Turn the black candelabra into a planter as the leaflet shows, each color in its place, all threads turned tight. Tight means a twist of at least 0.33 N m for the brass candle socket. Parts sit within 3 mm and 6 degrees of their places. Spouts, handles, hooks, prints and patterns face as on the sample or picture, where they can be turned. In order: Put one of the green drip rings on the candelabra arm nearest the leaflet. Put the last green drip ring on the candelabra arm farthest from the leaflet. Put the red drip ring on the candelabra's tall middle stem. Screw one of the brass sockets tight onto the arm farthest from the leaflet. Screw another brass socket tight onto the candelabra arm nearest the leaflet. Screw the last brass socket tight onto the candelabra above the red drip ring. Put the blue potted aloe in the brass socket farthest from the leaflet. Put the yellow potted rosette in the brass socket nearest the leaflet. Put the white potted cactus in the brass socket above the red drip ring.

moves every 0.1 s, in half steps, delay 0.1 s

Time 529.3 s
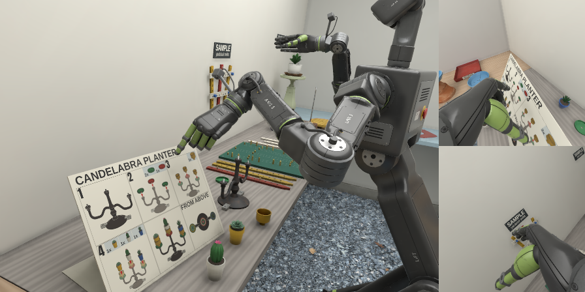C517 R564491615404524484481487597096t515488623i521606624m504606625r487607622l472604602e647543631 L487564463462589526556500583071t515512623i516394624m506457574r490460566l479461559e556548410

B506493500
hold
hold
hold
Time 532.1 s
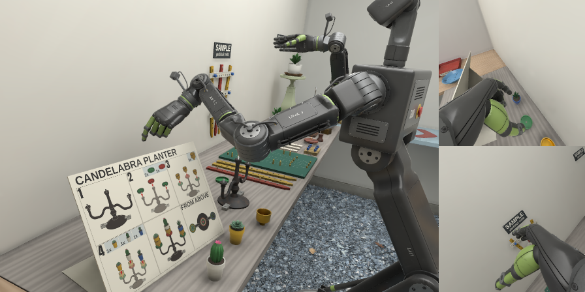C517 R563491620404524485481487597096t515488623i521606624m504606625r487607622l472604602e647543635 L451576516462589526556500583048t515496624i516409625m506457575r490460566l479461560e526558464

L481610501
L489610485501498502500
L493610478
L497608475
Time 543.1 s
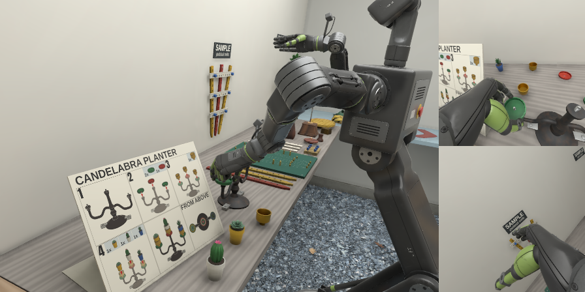C517 R563491620404524484481487597096t515488623i521606624m504606625r487607622l472604602e647543635 L512601502496588547600500509033t516487624i515423625m506455563r490457556l478458551e542513421

Lt501500500i500501500
Lt501502500i500498500
Lt501504500i500496500
Lt500508500i500490500m500501503r500501502l500501501
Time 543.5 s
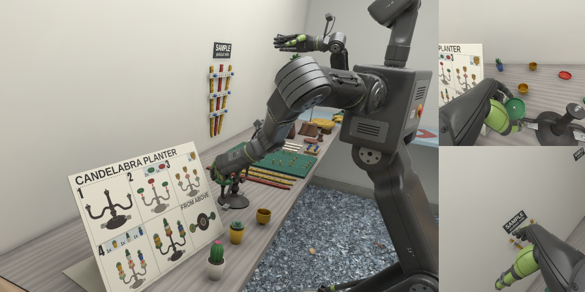C517 R563491620404524484481487597096t515488623i521606624m504606625r487607622l472604602e647543635 L512601502496588547600500509035t516489624i515422625m506455563r490457556l478458551e542513421

Lt499507500m500501506r500504503l501503503
Lt499503500r500501505l500501504
Lm500500506r500501504l500501503
Lt499499500m500500505r500499505l500499504
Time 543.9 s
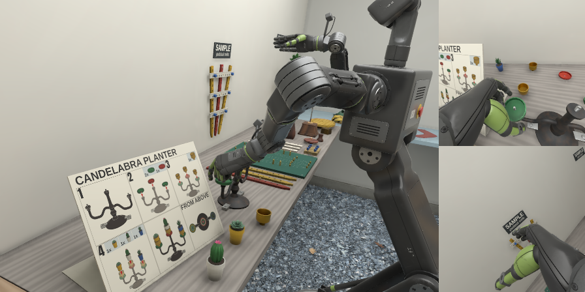C517 R563491620404524484481487597096t515488623i521606624m504606625r487607622l472604602e647543635 L512601502496588547600500509046t516496624i515412625m506456568r490460559l478460553e542513421

Lm500501505r500501505l501501504
Ll501501504
Lr500500502
Lr500500501
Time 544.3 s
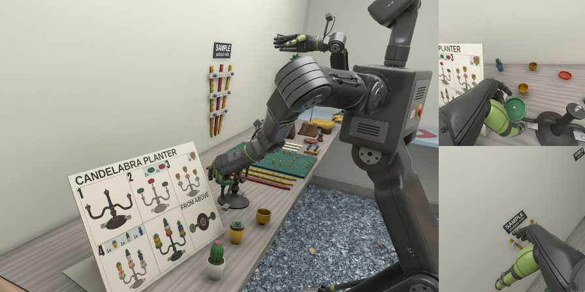C517 R563491620404524484481487597096t515488623i521606624m504606625r487607622l472604602e647543635 L512601502496588547600500509045t515495624i515412625m506457574r490460565l479461558e542513421

hold
L502498499
Le505506494
L503496498t500502500i500498500
L504482492e511488495
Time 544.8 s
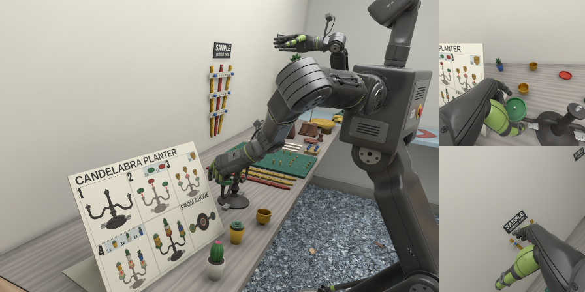C517 R563491620404524484481487597096t515488623i521606624m504606625r487607622l472604602e647543635 L512601502496588547600500509045t515495624i515412625m506457574r490460566l479461559e542513420

L504464485
L492448513500512500500
L478442551499526498500
L466444579499538498500
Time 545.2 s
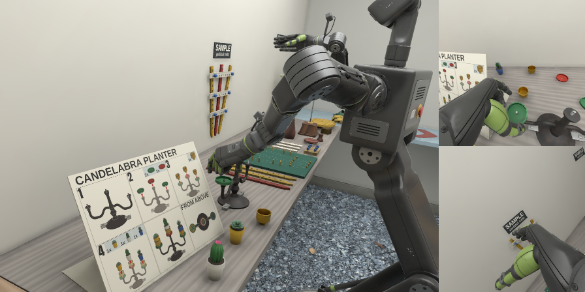C517 R564491619404524484481487597096t515488623i521606624m504606625r487607622l472604602e647543635 L511593503498588547600500503048t515496624i515410625m506457574r490460566l479461559e545507419

L466450589497544500500
L468460588497546500500
L474472583499544498500
L482484580499546498500e476642535
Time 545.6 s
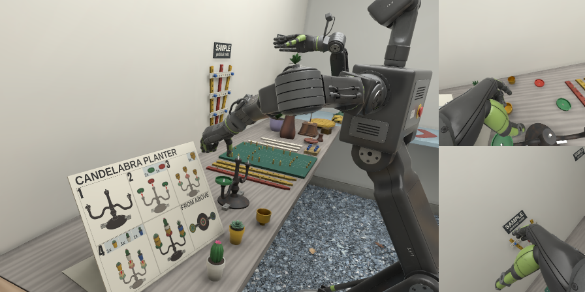C517 R563491620404524485481487597096t515488623i521606624m504606625r487607622l472604602e647543635 L503583521513589544596500472048t515497624i515410625m506457574r490460566l479461559e541517421

L489502587498552501500e468638568
L496520600498556501500
L505542598498558501500
L512556591500558503500
